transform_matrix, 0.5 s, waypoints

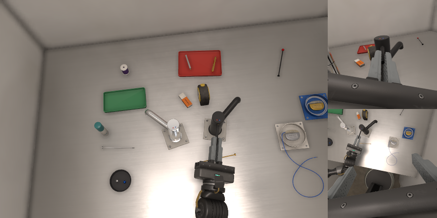R 475 -24 600, 33 19 -93, 50 -86 0, 110. L 552 238 122, 100 -8 0, -7 -94 -34, 7. Base. Camera 324 313 976, 36 10 -93, 6 -99 -9
right matrix: 0.800 0.505 0.325 0.475 0.467 -0.863 0.191 -0.024 0.377 0.000 -0.926 0.600; gripper: 0.110
left matrix: -0.032 -0.074 0.997 0.552 -0.335 -0.939 -0.081 0.238 0.942 -0.336 0.005 0.122; gripper: 0.007
base: 0.000 0.000 0.000

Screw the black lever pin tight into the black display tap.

right matrix: 0.800 0.505 0.325 0.475 0.468 -0.863 0.190 -0.023 0.377 0.000 -0.926 0.600
left matrix: -0.025 -0.068 0.997 0.552 -0.294 -0.953 -0.073 0.238 0.955 -0.295 0.004 0.122; gripper: 0.022
